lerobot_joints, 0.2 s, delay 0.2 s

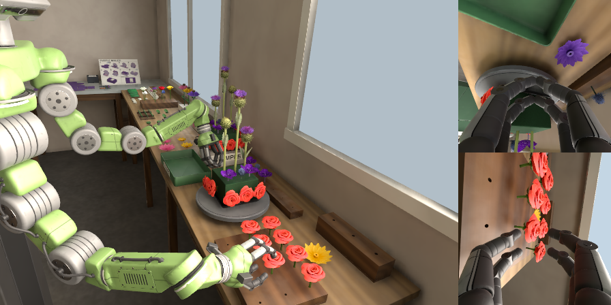R joints 34 2 34 73 81 -86 -34, 650 -344 962, 83 39 -40, 37 17 91, 43, tips 19 -29 147, 18 30 146, -18 30 146, -18 -30 146. L joints 17 22 45 47 76 -132 -109, 646 252 960, 25 -40 -88, 86 51 1, 0, tips 19 8 146, 18 -5 146, -18 -6 146, -18 7 146. Torso joints 696. Base. Camera 392 -894 1530, 24 88 -40, 97 -25 4
{"right_j1.pos": 34.3, "right_j2.pos": 2.3, "right_j3.pos": 34.1, "right_j4.pos": 72.7, "right_j5.pos": 81.0, "right_j6.pos": -85.7, "right_j7.pos": -34.2, "right_grip.pos": 34, "right_thumb_x.pos": 18.6, "right_thumb_y.pos": -29.0, "right_thumb_z.pos": 146.5, "right_index_x.pos": 18.4, "right_index_y.pos": 29.6, "right_index_z.pos": 146.5, "right_middle_x.pos": -18.4, "right_middle_y.pos": 29.8, "right_middle_z.pos": 146.2, "right_ring_x.pos": -18.4, "right_ring_y.pos": -29.8, "right_ring_z.pos": 146.5, "left_j1.pos": 17.1, "left_j2.pos": 21.7, "left_j3.pos": 45.0, "left_j4.pos": 47.5, "left_j5.pos": 75.9, "left_j6.pos": -131.6, "left_j7.pos": -109.0, "left_grip.pos": 0, "left_thumb_x.pos": 18.7, "left_thumb_y.pos": 8.2, "left_thumb_z.pos": 145.9, "left_index_x.pos": 18.4, "left_index_y.pos": -4.7, "left_index_z.pos": 146.0, "left_middle_x.pos": -18.4, "left_middle_y.pos": -6.4, "left_middle_z.pos": 145.9, "left_ring_x.pos": -18.4, "left_ring_y.pos": 6.8, "left_ring_z.pos": 145.7, "t1.pos": 695.6, "forward.pos": 0.0, "left.pos": 0.0, "turn_left.pos": 0.0}

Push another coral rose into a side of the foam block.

{"right_j1.pos": 29.8, "right_j2.pos": 6.0, "right_j3.pos": 31.1, "right_j4.pos": 68.7, "right_j5.pos": 76.9, "right_j6.pos": -79.4, "right_j7.pos": -36.7, "right_grip.pos": 21, "right_thumb_x.pos": 18.6, "right_thumb_y.pos": -20.3, "right_thumb_z.pos": 146.5, "right_index_x.pos": 18.4, "right_index_y.pos": 21.1, "right_index_z.pos": 146.5, "right_middle_x.pos": -18.4, "right_middle_y.pos": 23.1, "right_middle_z.pos": 146.2, "right_ring_x.pos": -18.4, "right_ring_y.pos": -21.3, "right_ring_z.pos": 146.5, "left_j1.pos": 17.0, "left_j2.pos": 21.7, "left_j3.pos": 45.0, "left_j4.pos": 47.5, "left_j5.pos": 75.9, "left_j6.pos": -131.6, "left_j7.pos": -109.0, "left_grip.pos": 0, "left_thumb_x.pos": 18.7, "left_thumb_y.pos": 5.4, "left_thumb_z.pos": 145.5, "left_index_x.pos": 18.4, "left_index_y.pos": -1.7, "left_index_z.pos": 144.2, "left_middle_x.pos": -18.4, "left_middle_y.pos": -2.6, "left_middle_z.pos": 144.5, "left_ring_x.pos": -18.4, "left_ring_y.pos": 2.7, "left_ring_z.pos": 144.5, "t1.pos": 695.6, "forward.pos": 0.1, "left.pos": 0.1, "turn_left.pos": 0.0}
